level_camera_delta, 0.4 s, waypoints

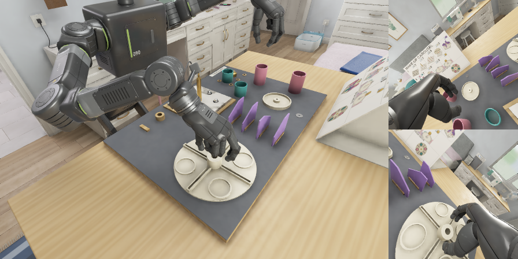R 34 388 362, 0 100 -1, 91 0 -42, 58, tips 15 10 124, 24 83 126, 7 83 126, -10 41 66, -22 40 59. L 220 242 712, 0 100 0, -76 0 65, 26, tips 15 -26 125, 24 -67 126, 6 -67 125, -10 -40 66, -21 -39 59. Base. Camera 1341, -3 66 75, 100 5 0

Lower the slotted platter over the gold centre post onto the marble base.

R501523499501499499486t500507500i500491500m500490500r500500500l500500500 L509537430500500500501t500500500i500500500m500499500r500500500l500499499 B500500500
